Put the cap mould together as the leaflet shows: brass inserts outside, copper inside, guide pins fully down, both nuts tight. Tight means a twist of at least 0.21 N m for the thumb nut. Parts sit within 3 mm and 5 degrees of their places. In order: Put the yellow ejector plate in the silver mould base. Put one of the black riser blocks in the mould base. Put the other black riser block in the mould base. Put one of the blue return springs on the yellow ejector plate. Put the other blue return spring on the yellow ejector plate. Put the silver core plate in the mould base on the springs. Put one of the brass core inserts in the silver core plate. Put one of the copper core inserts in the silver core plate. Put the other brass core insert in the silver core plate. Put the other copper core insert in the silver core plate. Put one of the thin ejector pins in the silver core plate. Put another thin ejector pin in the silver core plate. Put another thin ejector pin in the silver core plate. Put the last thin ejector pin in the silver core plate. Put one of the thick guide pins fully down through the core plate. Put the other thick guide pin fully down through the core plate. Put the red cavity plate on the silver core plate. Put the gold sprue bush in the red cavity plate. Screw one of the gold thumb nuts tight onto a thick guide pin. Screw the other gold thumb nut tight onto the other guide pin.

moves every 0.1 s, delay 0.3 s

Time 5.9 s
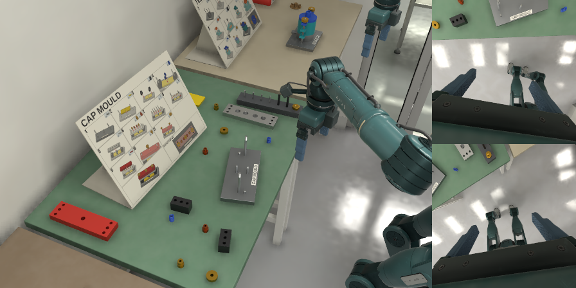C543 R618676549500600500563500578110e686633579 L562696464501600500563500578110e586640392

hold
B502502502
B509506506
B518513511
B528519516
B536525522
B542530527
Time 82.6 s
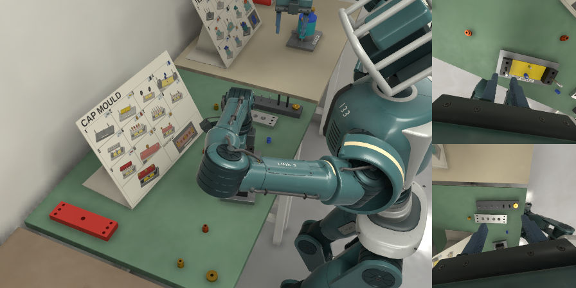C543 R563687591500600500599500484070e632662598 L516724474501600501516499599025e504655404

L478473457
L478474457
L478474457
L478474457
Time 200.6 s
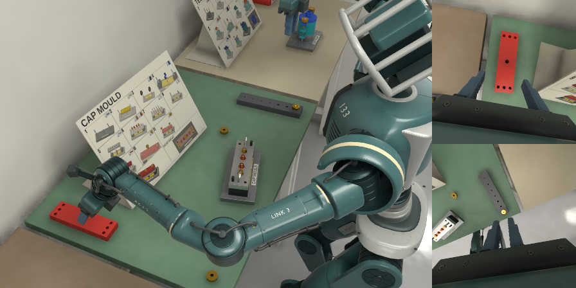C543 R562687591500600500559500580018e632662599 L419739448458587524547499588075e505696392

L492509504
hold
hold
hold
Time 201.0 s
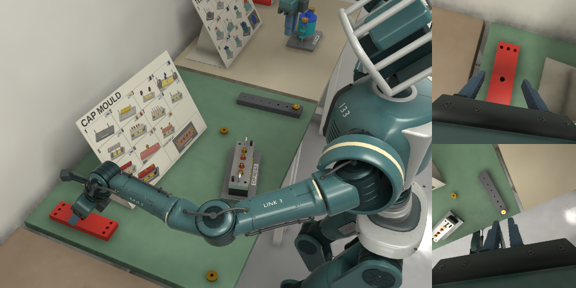C543 R562687591500600500559500580018e632662599 L409748455451584522541499591075e502699407

Le499495498
L500500500e497488497
Le497484496
L500499500e497484497
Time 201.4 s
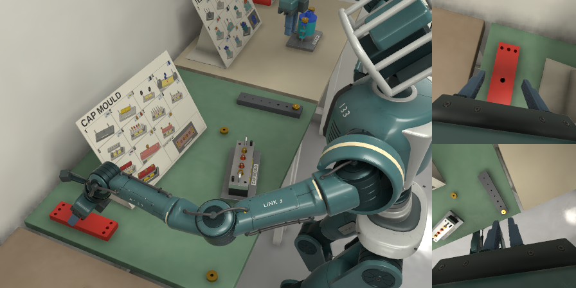C543 R562687591500600500559500580018e632662598 L409748455451584522541499591075e502700407

Le498485498
L499499501e499485500
Le499485501
Le498485502
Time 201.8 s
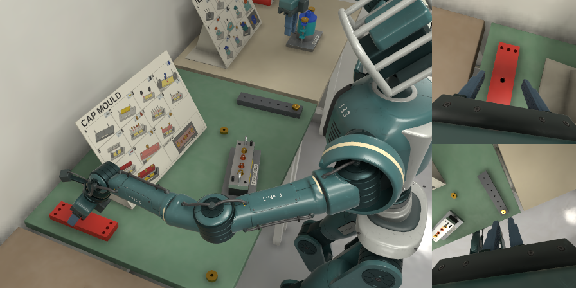C543 R562687591500600500559500580018e632662599 L409748455451584522540499592075e501694406

L500499500500500500500e499484501
Le499484502
Le499486503
L500500501e499486505
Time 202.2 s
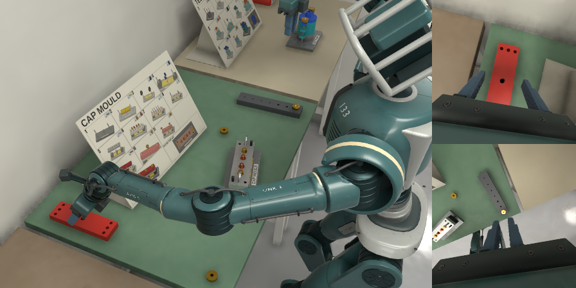C543 R562687591500600500559500580018e632662599 L409748455451584522540499592075e500688406

Le498486504
L500499500e499491503
hold
hold
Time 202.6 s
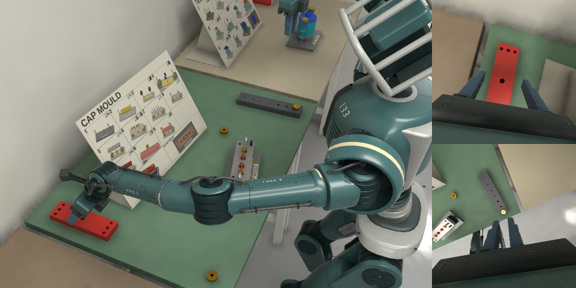C543 R562687591500600500559500580018e632662599 L409748455451584522540499592075e499682408

hold
L502512500
L503523499
L502528499
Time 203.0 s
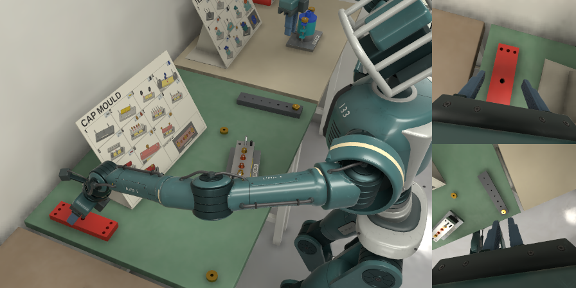C543 R562687591500600500559500580018e632662598 L409748455451584522540499592075e499680409

L500524500
L500514501
hold
hold
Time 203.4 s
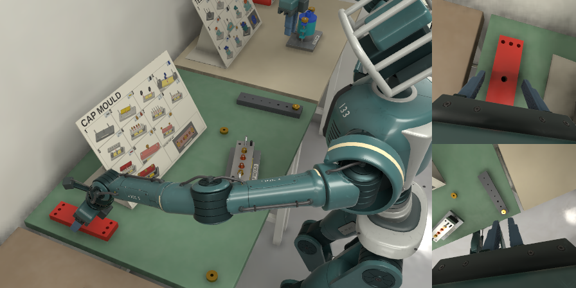C543 R562687591500600500559500580018e632662598 L410756454452585522540499592075e499684409

L500500500500500500460
L500500500500500500460
L500500500500500500460
L500500500500500500460
L500500499500500500460
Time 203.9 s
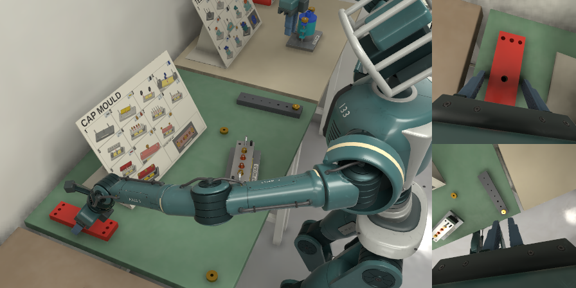C543 R562687591500600500559500580018e632662598 L410759454451584522540499592075e499686410

L500500500500500500490
L500500500500500500490
L500500500500500500490
hold
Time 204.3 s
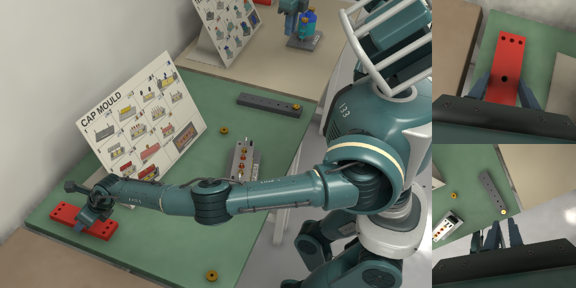C543 R562687591500600500559500580018e632662598 L410759454451584522540499592056e499686410

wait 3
L506494497500501500500
L514488494500503501500
L525480487500507501500
L537475481500509501500e514471448
L545473477500511500500e521471443
L548474478501511500500e526480444
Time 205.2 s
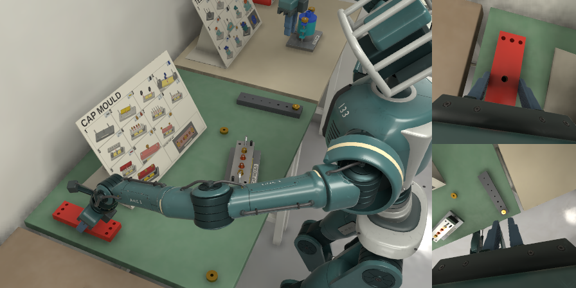C543 R562687591500600500559500580018e632662599 L414757453452584523543499590056e500683406

L547477479501512500500e529487449
L544478483501512500500e529497455
L541478496500511500500e524504466
L537479510500510500500e516501480
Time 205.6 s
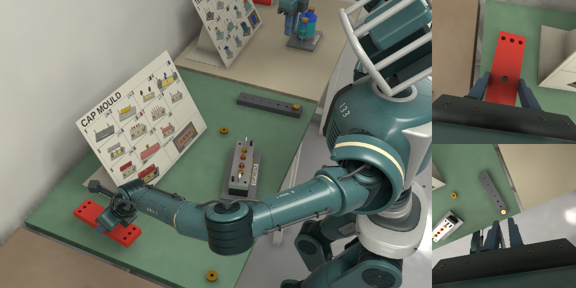C543 R562687591500600500559500580018e632662598 L432747443456584531556499583056e507673384

Re501497499 L531484519500510500500
L528488521500510500500
L530491524500513500500
L536494528500515500500
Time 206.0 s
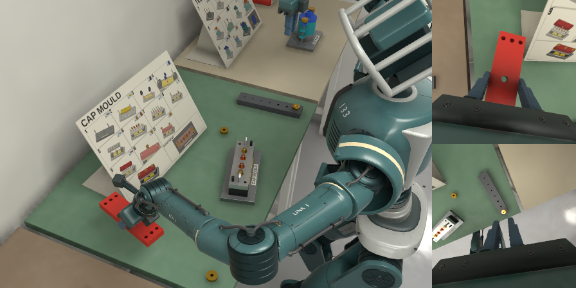C543 R562687591500600500559500580018e632662599 L449739443461584537568498573056e517672369

L542494534501517500500
L547493537501518500500
L548493537500518500500
L548493537500518500500
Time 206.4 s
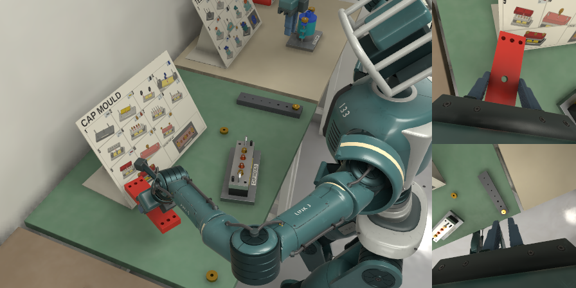C543 R562687591500600500559500580018e632661598 L462737453469585544581499559056e518671368

L548493538501519500500e489493516
L549493537501519500500e488490519
L549493537500518500500
L549493536500518500500
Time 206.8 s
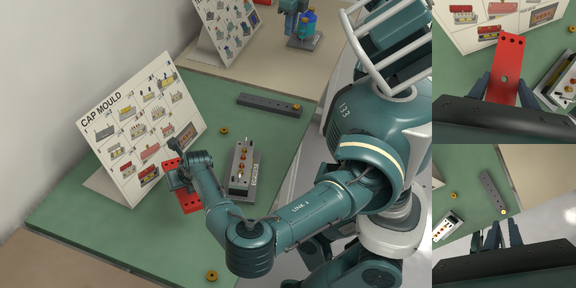C543 R562687591500600500559500580018e632661598 L482734469482585550593498537056e516671371

L548493536501518500500
L548493536501518500500e485490533
L547493534500517500500
L541494531500516500500
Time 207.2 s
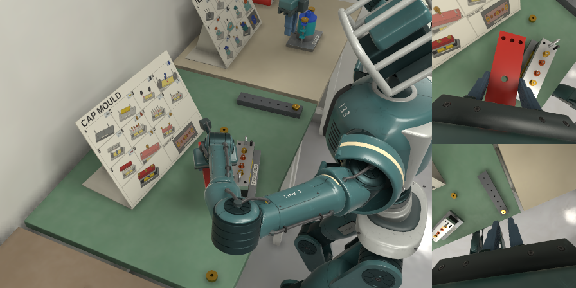C543 R562687591500600500559500580018e632661598 L503732483496584553599498511056e510667380

L529499521501511500500
L515504511501506500500
L505503503
L501501500
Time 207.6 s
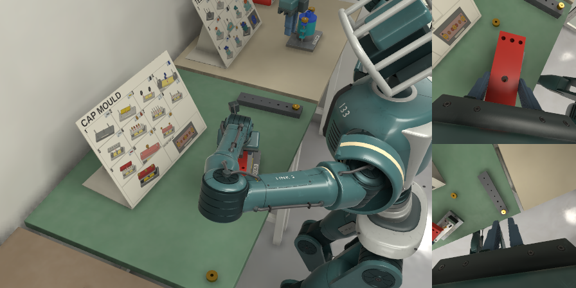C543 R562687591500600500559500580018e632661598 L521730497509585553599498487056e504663395

hold
hold
L500503499
L500506499
L500507500
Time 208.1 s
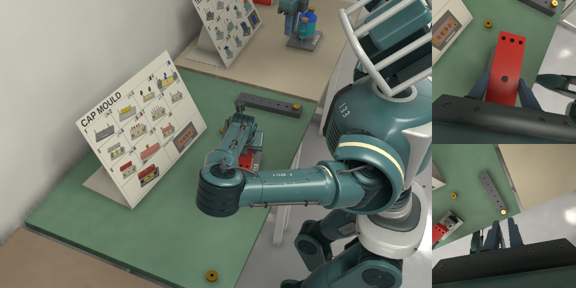C543 R562687591500600500559500580018e632661598 L523731498510584553599498484056e503664399

L500505500
L500503500
hold
hold
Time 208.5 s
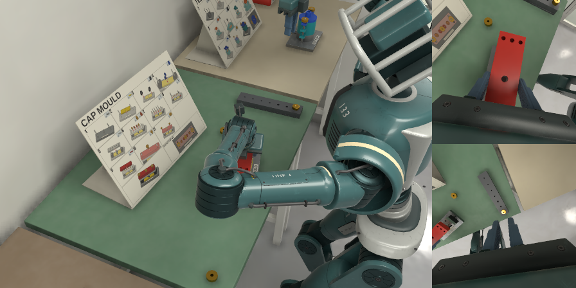C543 R562687591500600500559500580018e632661598 L523734498510584553599498484056e502665399

hold
L500506500
L500513500
L500516499e498506502
L500512499e499504502
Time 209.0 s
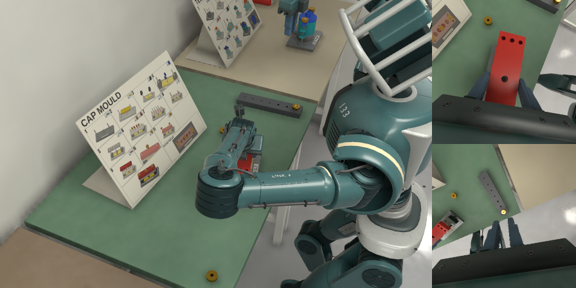C543 R562687591500600500559500580018e632661598 L523735498510584553599499484056e502666399

L500508500e499504501
L500506500e499504500
L500503500e500502502
hold
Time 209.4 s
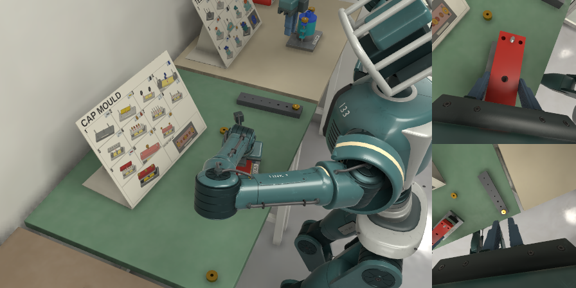C543 R562687591500600500559500580018e632661598 L523741498510584553599498484056e501669401

hold
hold
L501502499500500500512
hold
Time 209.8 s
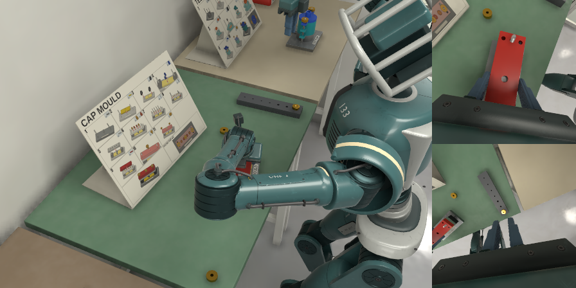C543 R562687591500600500559500580018e632661598 L523742498510584553599498484056e501670401

hold
hold
hold
hold
R503516496500503500526 L499487498
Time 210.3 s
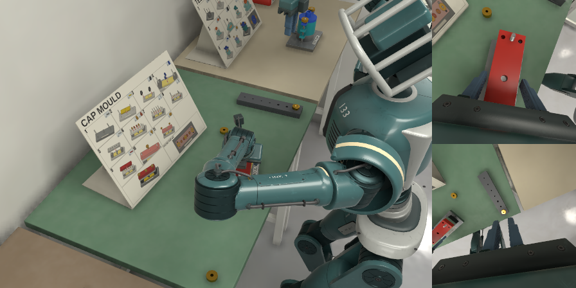C543 R562687591500600500559500580018e632661598 L524743498510584553599498484068e501670401

R506532492500505500500 L498475495
R509544490500506500500 L495472488499500501500
R510548489500506500500 L492476481496500501500
R510549488500506500500 L487477471494500501500
R510549487500506500500 L483477463492500501500e516486469
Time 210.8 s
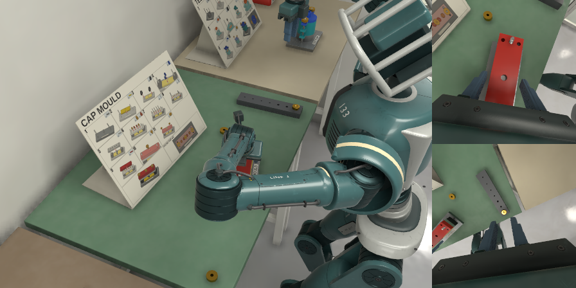C543 R563693590500600500562500578033e634664599 L523738497510584553599498484068e502667399

R510550487500506500500 L480476457491500501500
R510549487500506500500 L480475455490500501500
R510549488500506500500 L479474453490500501500
R510548488500506500500 L479473453490500501500
